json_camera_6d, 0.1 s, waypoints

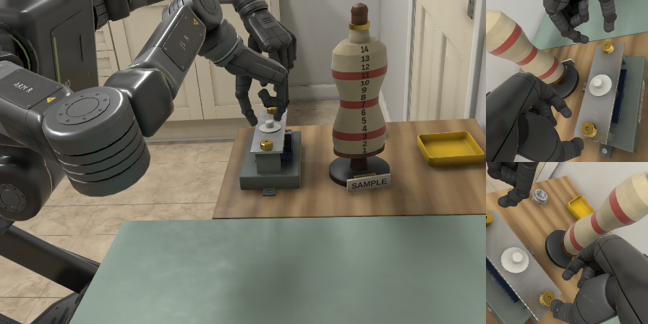R 40 -80 924, 10 87 48, 96 -20 17, 16, tips 15 25 124, 15 68 125, 6 43 74, -10 40 66, -21 39 60. L 54 -159 1059, 10 87 48, -55 -35 76, 16, tips 15 -25 125, 15 -69 125, 6 -43 74, -10 -40 66, -22 -39 60. Base. Camera 518, -10 -87 -48
{"right": {"position": [0.040, -0.080, 0.924], "rotation": [-0.244, -0.446, 0.861, 0.965, -0.201, 0.169], "gripper": 0.016, "thumb": [0.015, 0.025, 0.124], "index": [0.015, 0.068, 0.125], "middle": [0.006, 0.043, 0.074], "ring": [-0.010, 0.040, 0.066], "little": [-0.021, 0.039, 0.060]}, "left": {"position": [0.054, -0.159, 1.059], "rotation": [-0.825, 0.344, -0.447, -0.555, -0.348, 0.756], "gripper": 0.016, "thumb": [0.015, -0.025, 0.125], "index": [0.015, -0.069, 0.125], "middle": [0.006, -0.043, 0.074], "ring": [-0.010, -0.040, 0.066], "little": [-0.022, -0.039, 0.060]}, "base": [0.000, 0.000, 0.000]}

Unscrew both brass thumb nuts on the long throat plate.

{"right": {"position": [0.040, -0.061, 0.930], "rotation": [-0.240, -0.446, 0.862, 0.966, -0.198, 0.167], "gripper": 0.015, "thumb": [0.015, 0.025, 0.124], "index": [0.015, 0.069, 0.125], "middle": [0.006, 0.043, 0.074], "ring": [-0.010, 0.040, 0.066], "little": [-0.021, 0.039, 0.060]}, "left": {"position": [0.057, -0.138, 1.064], "rotation": [-0.827, 0.344, -0.445, -0.553, -0.351, 0.756], "gripper": 0.015, "thumb": [0.015, -0.025, 0.124], "index": [0.015, -0.069, 0.125], "middle": [0.006, -0.043, 0.074], "ring": [-0.010, -0.040, 0.066], "little": [-0.021, -0.039, 0.058]}, "base": [0.000, 0.000, 0.000]}
